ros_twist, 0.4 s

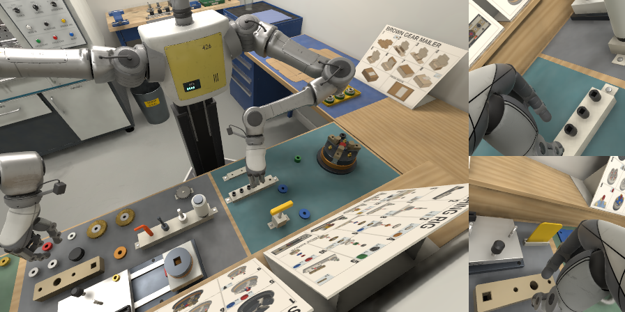R 474 -615 169, 0 1 -100, 71 -70 0, 10, tips 16 33 135, 17 71 136, 7 47 81, -11 43 71. L 509 2 72, 0 2 -100, -90 44 1, 17, tips 15 -27 134, 16 -73 135, 7 -47 80, -11 -44 71. Camera 897 -240 732, -60 27 -75, 47 88 -6

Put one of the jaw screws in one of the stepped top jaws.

right_twist: {linear: {x: 0.000, y: 0.001, z: 0.001}, angular: {x: 0.00, y: 0.00, z: 0.00}}
right_gripper: {position: 0.011}
right_thumb: {thumb_x: 0.000, thumb_y: 0.000, thumb_z: 0.000}
right_index: {index_x: 0.000, index_y: 0.000, index_z: 0.000}
right_middle: {middle_x: 0.000, middle_y: 0.000, middle_z: 0.000}
right_ring: {ring_x: 0.000, ring_y: 0.000, ring_z: 0.000}
left_twist: {linear: {x: -0.006, y: -0.025, z: -0.033}, angular: {x: -0.01, y: 0.00, z: -0.12}}
left_gripper: {position: 0.017}
left_thumb: {thumb_x: 0.001, thumb_y: -0.003, thumb_z: 0.000}
left_index: {index_x: 0.000, index_y: 0.000, index_z: 0.000}
left_middle: {middle_x: 0.000, middle_y: 0.000, middle_z: 0.000}
left_ring: {ring_x: 0.000, ring_y: 0.000, ring_z: 0.000}
